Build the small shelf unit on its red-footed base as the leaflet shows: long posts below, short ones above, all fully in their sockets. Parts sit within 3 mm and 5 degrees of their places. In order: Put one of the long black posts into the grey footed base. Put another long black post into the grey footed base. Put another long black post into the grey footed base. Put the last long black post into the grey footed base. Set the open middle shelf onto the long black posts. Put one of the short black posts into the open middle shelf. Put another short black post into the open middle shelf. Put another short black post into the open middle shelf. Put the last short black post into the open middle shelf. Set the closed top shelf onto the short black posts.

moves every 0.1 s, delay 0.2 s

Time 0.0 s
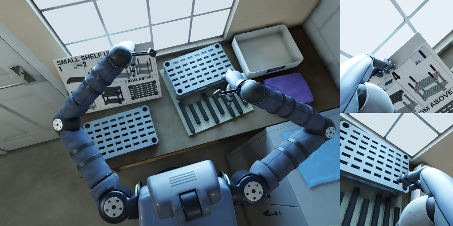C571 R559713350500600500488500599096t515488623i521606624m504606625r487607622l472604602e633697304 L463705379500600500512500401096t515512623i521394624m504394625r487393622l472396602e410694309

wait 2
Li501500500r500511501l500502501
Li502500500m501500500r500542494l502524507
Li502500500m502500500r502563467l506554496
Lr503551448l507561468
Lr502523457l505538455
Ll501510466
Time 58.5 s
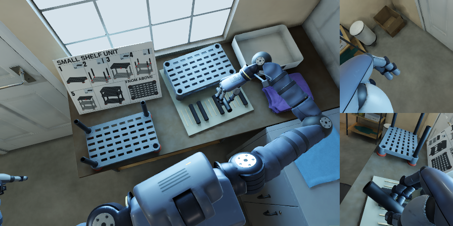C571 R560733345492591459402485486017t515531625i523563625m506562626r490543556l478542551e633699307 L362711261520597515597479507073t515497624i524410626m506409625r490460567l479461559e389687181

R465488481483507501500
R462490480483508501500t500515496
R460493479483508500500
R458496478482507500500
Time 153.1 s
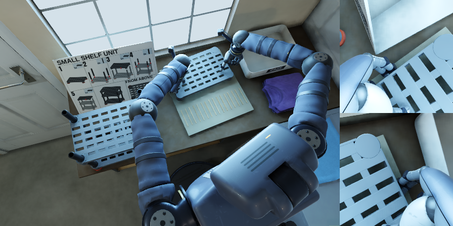C571 R571760405466584458550554567059t515510625i523584626m506583626r490540566l479539559e632679357 L512760380544588518581452534052t515481624i524412625m506415625r490460561l479460555e479677312

R498480499i500493500 L501482500t501491498i499507500m500506499r500499497l500499498e496500499
R497483499 L501485499t501493499i499506500m500505499l500499498e497500499
R498490499 L501492499t501495499i500505500m500504499
Ri500492500 L502498500t501496499i500504500r500499499l500499499
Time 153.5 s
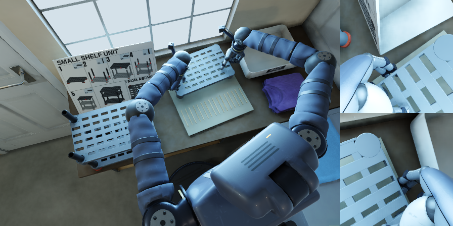C571 R571754405466584458550554567059t515510625i524585625m506583626r490540566l479539559e633677357 L512753380544588518581452534051t515480624i524413625m506416625r490459558l479460552e477677311

R498499500500499500500i500492499
Lr499498499
R498498499 Lt501495499i500506500
R498494498i501493500 L501495498t501493499m500506499
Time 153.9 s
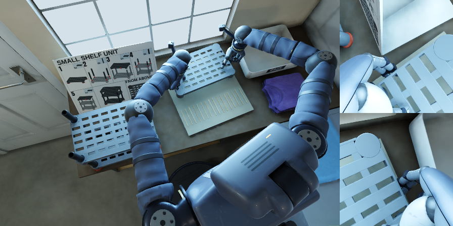C571 R571753406466584458550554567059t515510625i524584625m506583626r490540566l479539559e634676357 L512752380544588518581452534051t515480624i524412625m506415625r490458556l478458551e476677311

R497485497 L501486497e496498499
R496472495 L499474496i499507500e490497497
R494458493 L498461494i499506500e486496496
R493449491500500500500i500493500 L497451492e485490496
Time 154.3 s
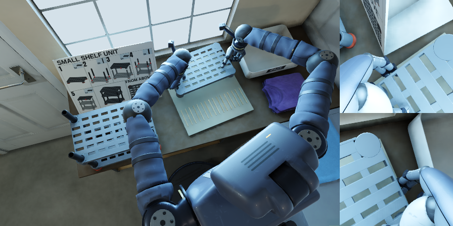C571 R571750405466584457550554567058t515510625i524583625m506583626r490540566l479539559e634675357 L512749379544588518581452534051t515480623i524412625m506415625r490457556l478458551e475676311

R493444490 L496445492
R494442489i499493500e503490498 L496443492500501501500e489470497
R494441490e503482498 L497443492e493466497
R494442490501500500500e500476499 L497444491e494468496
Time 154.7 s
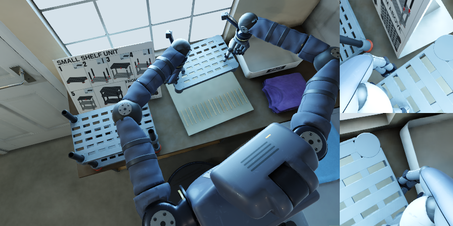C571 R569729402466584458551554567058t515510625i524583625m506583626r490540566l479539559e637669356 L509728376544588519581452534051t515480623i523412625m506415625r490457556l478458551e468672309

R493441490e498476499 L497444491e496469495
R492442489e496479500 L496443491500501501500t501494500m500505500e498463493
R491442488 L494444490e499455490
R487445484 L490447486499501501500e495454484
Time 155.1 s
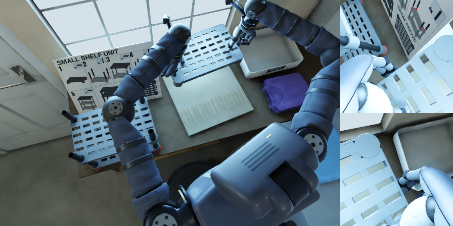C571 R567705398466585459552553567058t515510625i523583625m506583626r490540566l479539559e637661355 L507705373544588519581452534051t514480623i523412625m506415625r490457556l478458551e464659306

R480451477500500501500 L483453480e488455477
R471462469500501501500 L473464473500502501500e478463472
R462476463i501494501e481479504 L464478467e469472467
R457488460500500500500e478480504 L459490464499502501500t501495499i500505500m500505499e465480463
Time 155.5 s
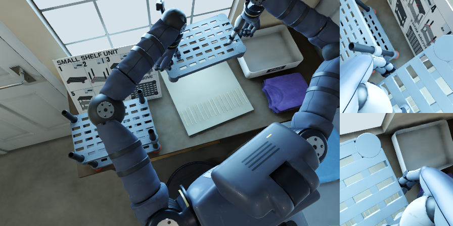C571 R562685391465584459552554566058t515510625i523583625m506583626r490540566l479539559e634653355 L502684366545588518581452533051t514480624i523412625m506415626r490457556l478458551e460640300

R456495459500500500500e475484506 L458497463t501496499e464489462
R457499460500501500500i500492500e472489507 L459500463499502501500e464497462
R457500460e469490507 L459501464499502501500e466502461
R457500460500501501500e466490506 L459501464499502501500e469504460
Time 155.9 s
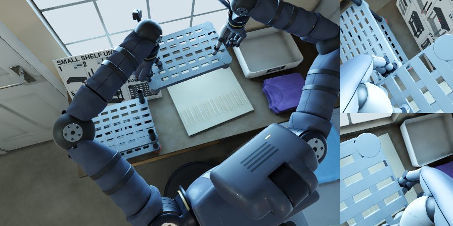C571 R545681374465585460554553566059t515510625i524585626m506583626r490540566l479539559e626645357 L484680351545587518582452531051t515480624i524412625m506415625r490457556l478458551e445632284

R457499459i500492499e463489504 L459501463
R457499458e460489503 L459500462499502501500
R456500459500501501500i500492499e458489501 L459500463
R457500459e454488498 L459501464t501495499
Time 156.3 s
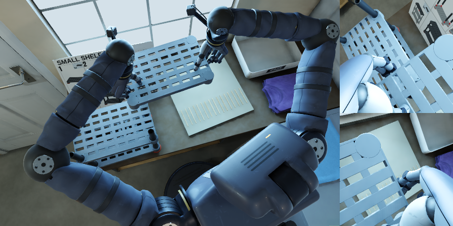C571 R528681358464585461555553565058t515510625i524583626m506583626r490540566l479539559e612641360 L467681336545588517582452529051t515480623i524412625m506415625r490457556l478458551e431634267

R457500460500501501500 L459502464499502501500
R457499459i500494500 L459501463
R457499459500501501500 L459501463500502501500t501494500i500506501
R457500459 L459501463
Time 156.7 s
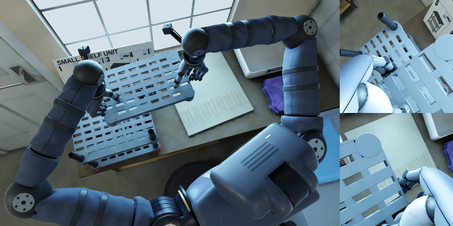C571 R510682342464585461556553563058t515510625i524582625m506583626r490540566l479539559e593637359 L449682321546587515583451527051t515480623i524412625m506415625r490457556l478458551e422639248

R457500459500501501500 L459501463499502502500m500506499
R458500461i500494500e453492479 L460500465499502502500t501492499i499508500e497514462
R460499463500501501500 L462500467t501491499m500507499e499513465
R466501468i500494500 L468502471
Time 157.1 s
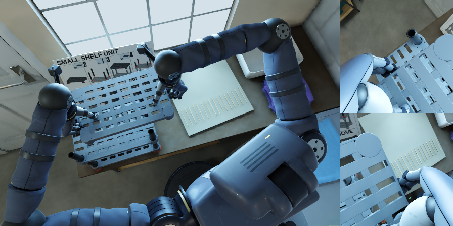C571 R492682325463585462558553562058t515510625i524583625m506583626r490540566l479539559e573634354 L431682305546587514584452526051t515480624i524412626m506415625r490457556l478458551e418647230

R476503476 L478505479499501501500
R486504487i500495500 L488506488
R494502496 Lt501493499i500507500m500506499
R499500500 Lt501494499i500506500m500505499
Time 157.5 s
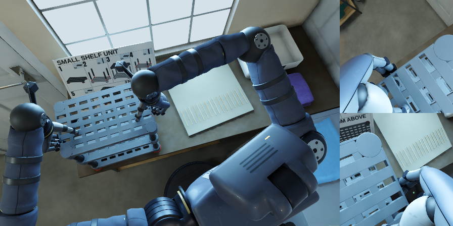C571 R480684313463585462558553562058t515510625i524583625m506583626r490540566l479539559e557632346 L418683294547587514583451525051t514479624i523412626m506416625r490457556l478458551e417653218

L503499501500501502500
R500498499500500501500 Lt501495499i500505500
Lm500504499
hold
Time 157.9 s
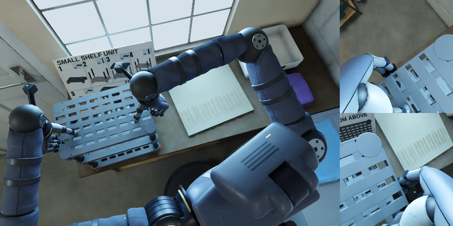C571 R480684313463585462558553562058t515510625i523584625m506583626r490540566l479539559e556633345 L418684294547587514584451524051t515480624i524412625m506416625r490457556l478458551e417654217

R499500500 L502501501499500501500
R499503502499500500500i501494500 L502504502
R499506502 L502507502t501494499i499506500m500505499
R499508501 L502509501499500501500t501493499m500506499
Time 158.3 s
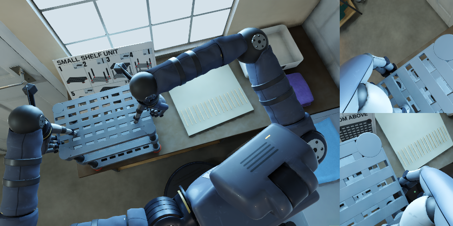C571 R479685312462584462558554561058t515510625i523584625m506583626r490540566l479539559e556633345 L417684294547587513584451525051t515480624i524412625m506415625r490457556l478458551e417654217

R499508499 L501510500
R499508499 L502510500
R499508499 L502509500
R500507500i500494500 L502508500
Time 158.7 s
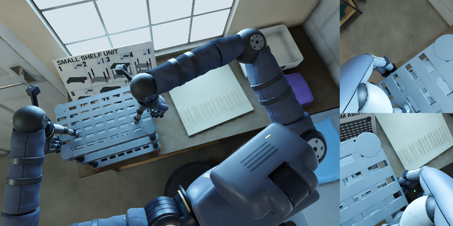C571 R479689313463584461558554561058t515510625i524584625m506583626r490540566l479539559e556635346 L417689294547587513584451525051t515480624i523412625m506415625r490457556l478458551e417655216

R500504500 L502506501
Ri499494500
R499500500
hold
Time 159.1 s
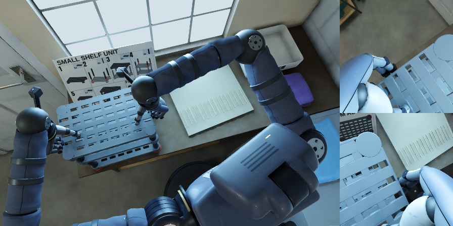C571 R479691313463584461558554561058t515510625i524583625m506583626r490540566l479539559e555636346 L417691295547587513584451525051t514480624i523412625m506416625r490457556l478458551e417656216

Lt501494499m500505499
Lt501496500i500505500m500504500
R499500500 L502502500t501503501i500502500m500501500r500501502l500500502
Lt501512501i500499500m500496500r500502506l501503505
R499501500 L502503500t501516501i500497500m500494500r501503507l501502507
R502500501 L498502499t500515500m500494500r500501507
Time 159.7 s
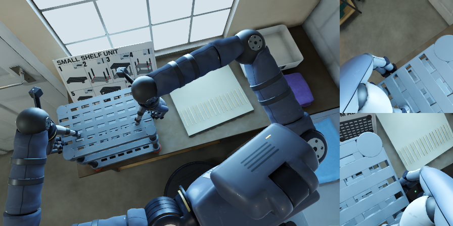C571 R479691313463584461558554561058t515510625i523582625m506583626r490540566l479539559e555636346 L417691294547587513584451525053t514482624i524413625m506415625r490458557l478458552e417656216

R509498503i501498500 L491499497t500511499i500499500m500497500l500500504
R515497505i501500500 L485498495t500503499r500500502
R519497506i501501500 L482498494t500499500r500500501
R523496507i500504500 L479496493r500500501
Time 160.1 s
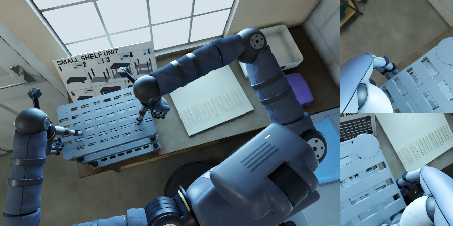C571 R481691314462584461558554561056t515510625i524579625m506583626r490540566l479539559e557636347 L415691294546588513584452525074t515499624i524410625m506409625r490460565l479461559e417656216

R528493509 L473492492
R533489510 L468488490
R537486511e536491509 L465486489
R534486510i500501500 L467486489e501494500
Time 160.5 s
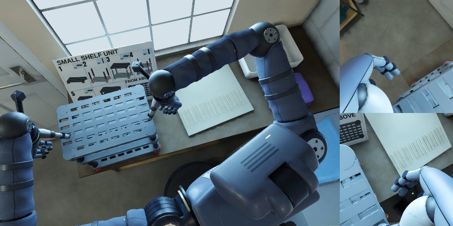C571 R492689317462584461558554561058t515510625i524582625m506583626r490540566l479539559e566635352 L405689291546588513584452525072t515497624i524410625m506409625r490460566l478461560e417657214

R526489508 L475489492
R515494505 L485493496
R506498502
L498500500
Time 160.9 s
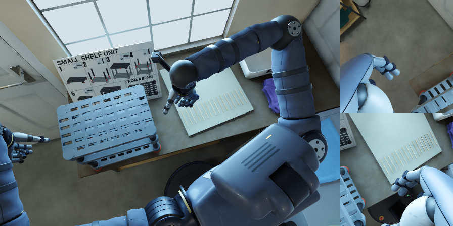C571 R505684321462584461558554561058t515510625i524583625m506583626r490540566l479539559e579632355 L392684286546588513584452525072t515497624i524410625m506409625r490460566l478461560e418655215

hold
hold
hold
hold
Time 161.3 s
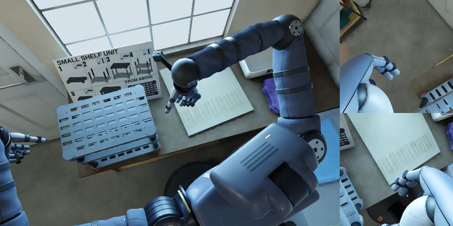C571 R505684321462584461558554561058t515510625i524583625m506583626r490540566l479539559e581632355 L391684286546588513584452525072t515497624i524410625m506409625r490460566l478461560e418655215

hold
hold
hold
hold
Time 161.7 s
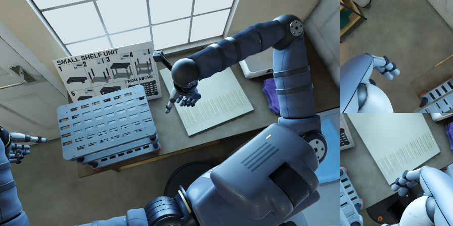C571 R505684321462584461558554561058t515510625i524583625m506583626r490540566l479539559e581632355 L391683286546588513584452525072t515497624i524410625m506409625r490460566l478461560e418655215

hold
hold
hold
hold
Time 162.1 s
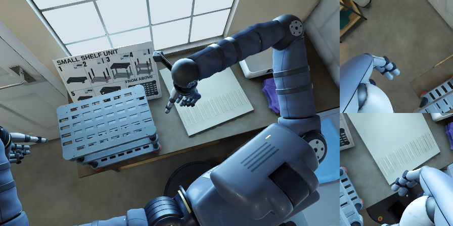C571 R505684321462584461558554561058t515510625i524583625m506583626r490540566l479539559e581632355 L391683286546588513584452525072t515497624i524410625m506409625r490460566l478461560e418655215

hold
hold
hold
hold
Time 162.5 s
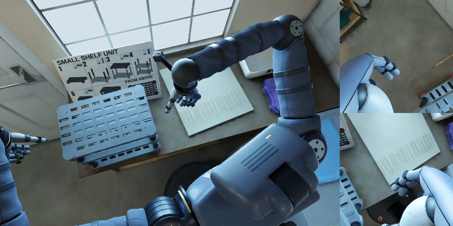C571 R505684321462584461558554561058t515510625i524583625m506583626r490540566l479539559e581632355 L391683286546588513584452525072t515497624i524410625m506409625r490460566l478461560e418655215

done
